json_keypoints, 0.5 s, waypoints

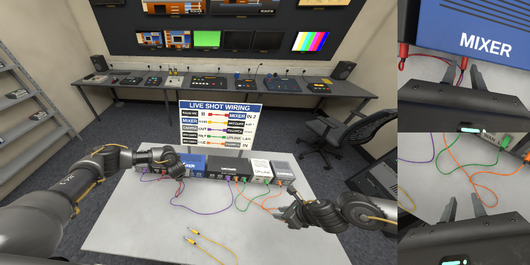R 366 -334 130, 29 26 -92, 65 -76 -1, 35. L 546 141 65, 37 -1 -93, -1 -100 1, 32. Base. Camera 133 7 800, 74 7 -67, 9 -100 0
{"right": {"points": [331.0, -364.2, 240.8, 347.9, -312.7, 130.3, 383.3, -354.4, 129.8]}, "left": {"points": [501.5, 142.6, 176.4, 545.4, 115.2, 65.0, 545.9, 167.6, 64.7]}, "base": [0.0, 0.0, 0.000]}

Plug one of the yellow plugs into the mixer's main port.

{"right": {"points": [313.3, -269.1, 231.7, 323.4, -216.3, 121.0, 363.9, -253.0, 120.7]}, "left": {"points": [436.1, 194.9, 231.1, 475.0, 160.5, 119.8, 484.3, 212.1, 119.5]}}
